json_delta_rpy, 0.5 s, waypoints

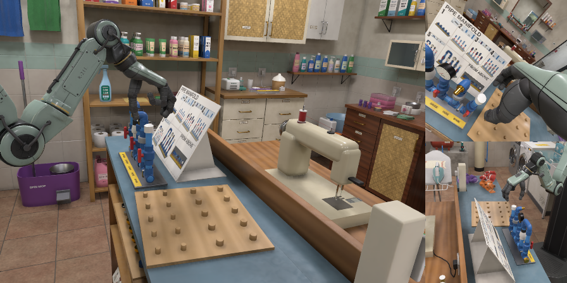R 608 -121 251, 5 -2 -100, 83 -55 5, 70, tips 19 12 149, 31 100 150, 8 101 150, -13 48 79. Camera -170 -747 500, 84 44 -32, 48 -88 6

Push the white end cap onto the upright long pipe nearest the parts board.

{"arm": {"position": {"x": -22.8, "y": -29.2, "z": 29.7}, "rotation": {"roll": -0.8, "pitch": 0.6, "yaw": 6.2}, "grip": 0.61, "thumb": {"thumb_x": 0.0, "thumb_y": -0.1, "thumb_z": 0.0}, "index": {"index_x": -0.1, "index_y": 0.1, "index_z": 0.0}, "middle": {"middle_x": 0.0, "middle_y": 0.2, "middle_z": 0.0}, "ring": {"ring_x": -0.5, "ring_y": 0.0, "ring_z": -0.7}}}
